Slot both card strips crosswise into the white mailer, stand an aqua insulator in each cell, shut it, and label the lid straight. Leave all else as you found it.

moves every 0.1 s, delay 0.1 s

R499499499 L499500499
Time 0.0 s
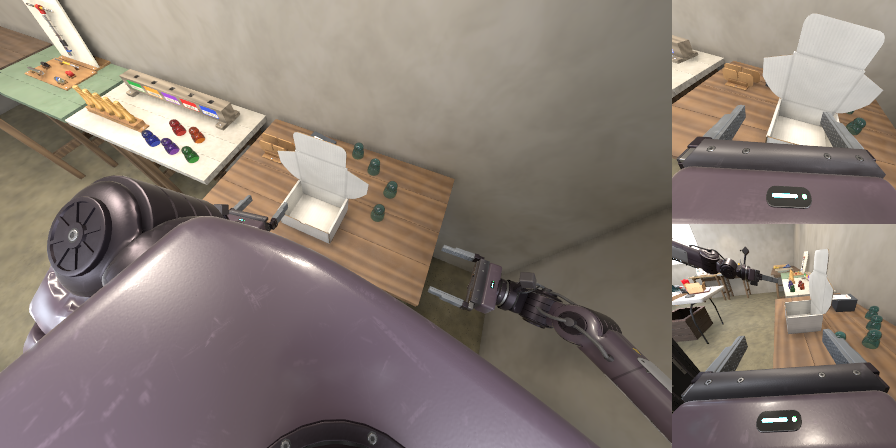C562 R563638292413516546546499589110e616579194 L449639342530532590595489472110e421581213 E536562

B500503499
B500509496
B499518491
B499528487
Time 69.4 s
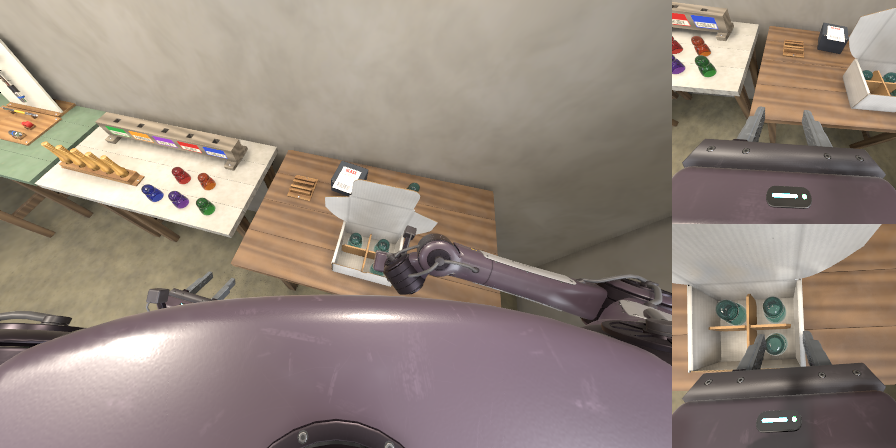C562 R547660307512588545598496481061e619585256 L426644286521557579597500474054e369545237 E500562

R551494507495493500500
R550496508495494501500
R549498511496495501500
R548501514497495501500
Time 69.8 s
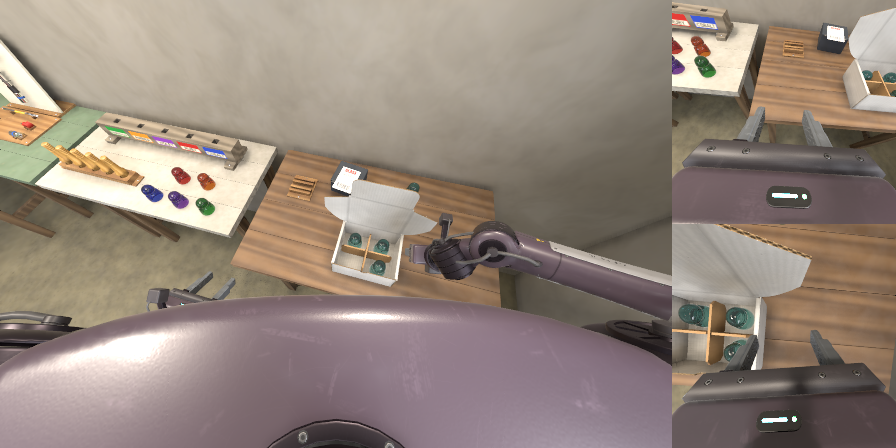C562 R569658310508592539600495492075e629563248 L426644286521557579597500474054e368545237 E500562

R547503517497496502500
R546505520498497503500
R542505526498498503500
R538505531498498503500
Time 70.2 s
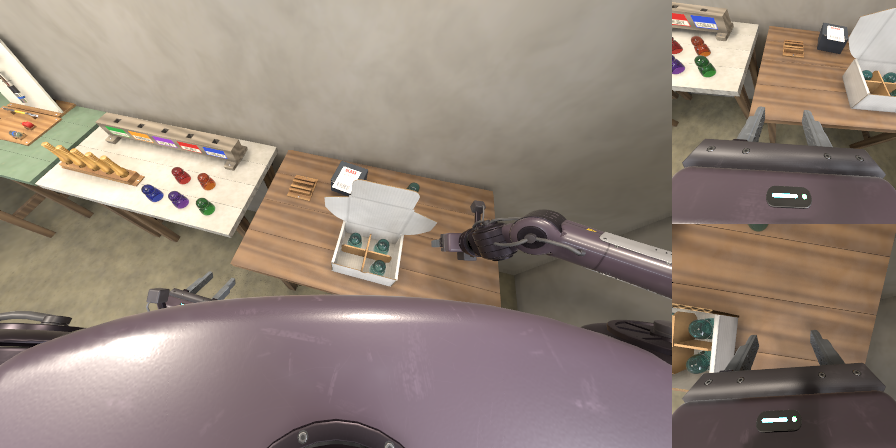C562 R590659319503593536600498498075e630556245 L426644286521557579597500475054e368545237 E500562

R525504538499499503500
R510502544500499503500
R494499547501499503500
R481497546501500502500
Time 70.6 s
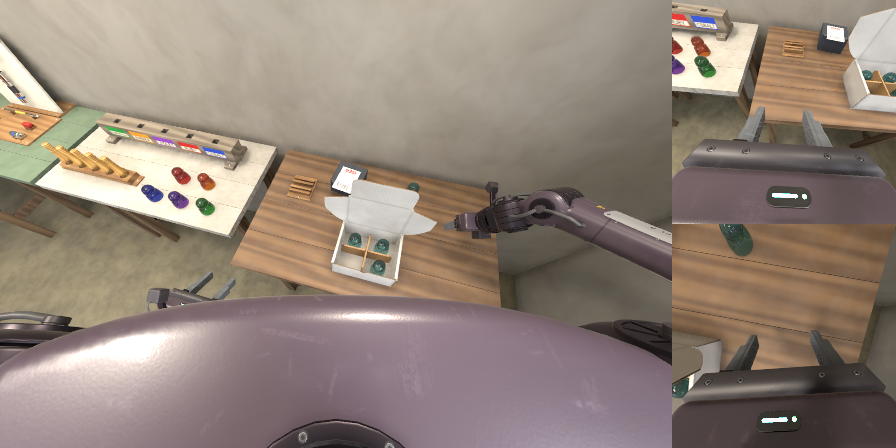C562 R598661338497594534600503501075e627566253 L426644286521557579597500475054e368545237 E500562

R472498544502501501500
R470500542503501501500
R471503542505501500500
R474508543506500499500
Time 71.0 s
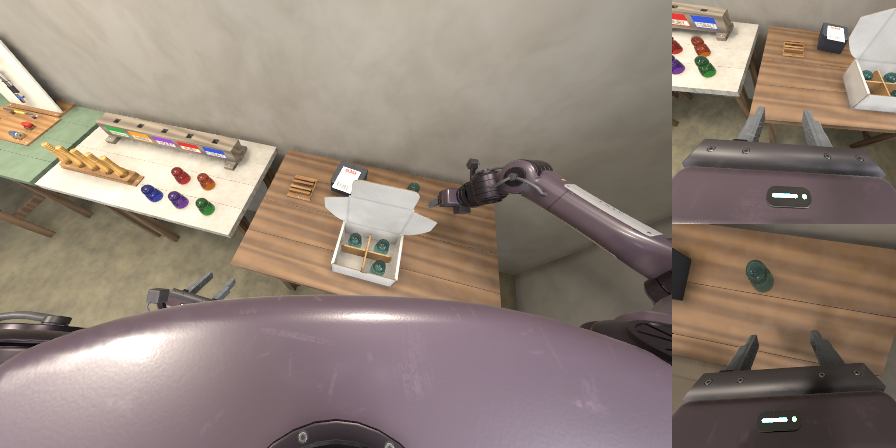C562 R587661358495593537600506500075e619577267 L426644286521557579597500475054e368545237 E500562

R479513540507500498500
R484515537507501497500
R490513530507501497500
R493511522506500497500
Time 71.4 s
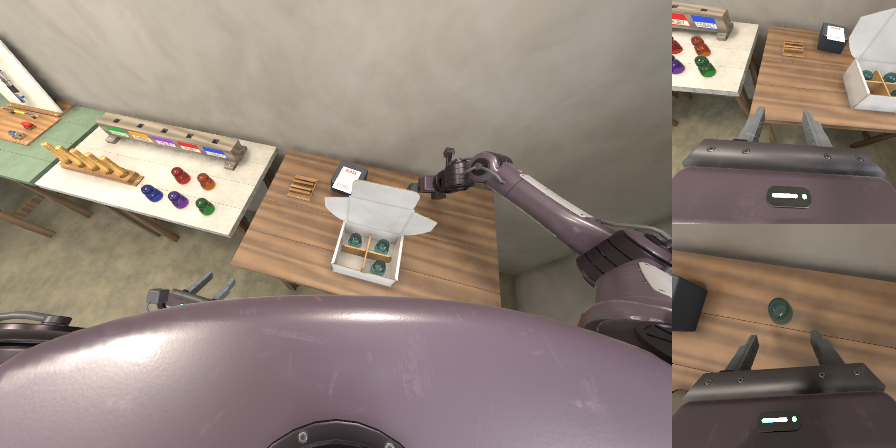C562 R578667375498589546600502500075e608584277 L426644286521557579597500475054e368545236 E500562

R497506511504500498500
R500501502
hold
hold
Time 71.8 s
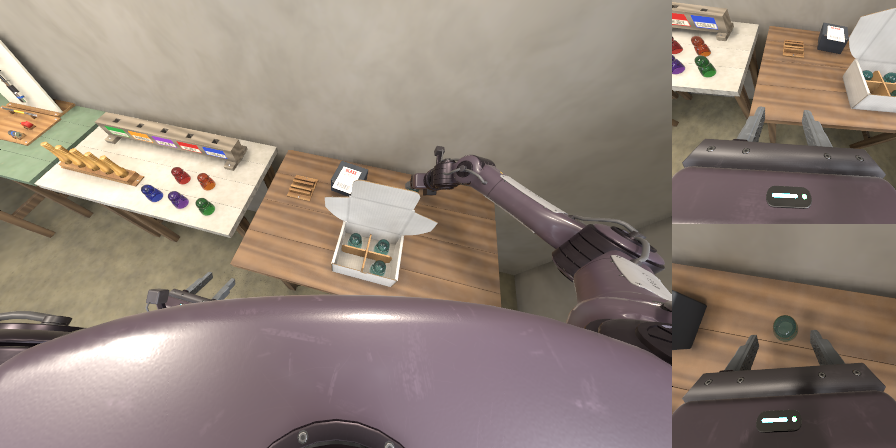C562 R577669380500587550600500500075e606585278 L426644286521557579597500475054e369545236 E500562

R500509506
R500518513
R499520514
R500518511
